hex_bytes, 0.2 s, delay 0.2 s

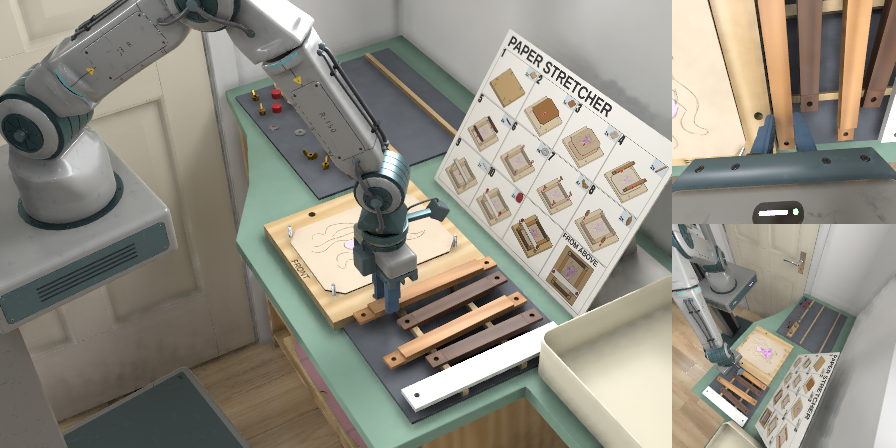R 10 1018 1025, 0 100 0, 45 0 -89, 23. Base. Camera 1065, -4 64 76, 100 7 0

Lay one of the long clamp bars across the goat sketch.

7EC5A779E800800800FFF800800800
